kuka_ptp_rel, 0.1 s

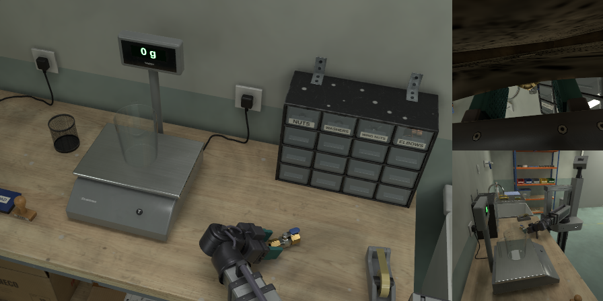R joints 48 24 24 -59 -93 -88, 226 -430 25, -67 -53 -51, 62 -78 -1, 50. Torso joints 529. Base. Camera 128 422 1166, 19 -70 -69, -96 -27 2

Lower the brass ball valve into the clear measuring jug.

GRIP(9.7)
